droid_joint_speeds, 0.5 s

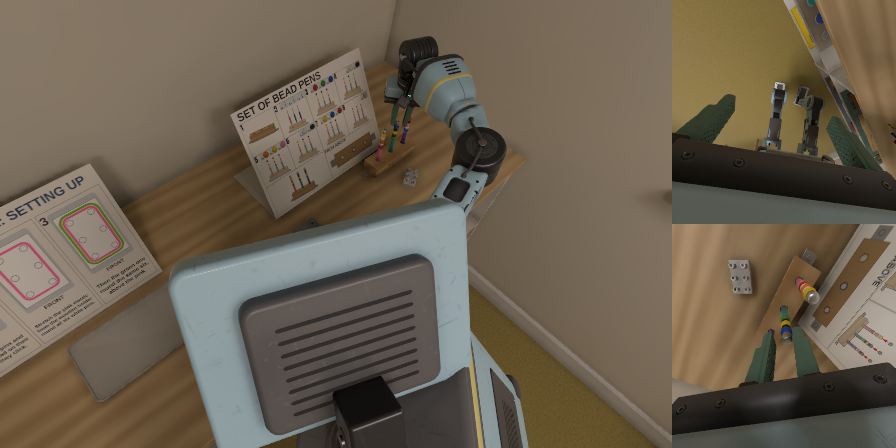R joints 101 129 -75 63 -75 93 29, 23 -816 940, 1 0 -100, 100 -4 1, 21. L joints 152 38 -78 124 125 -100 92, 339 135 1044, 0 0 -100, 0 -100 0, 110. Torso joints 309. Base. Camera 217 66 1741, -4 -55 -83, -100 -5 8

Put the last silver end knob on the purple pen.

[-0.06, 0.04, 0.12, 0.07, 0.02, 0.08, -0.05, 0.81, 0.00, 0.00, 0.00, 0.00, 0.00, 0.00, 0.00, 0.00, 0.001, 0.000, 0.000, 0.000]
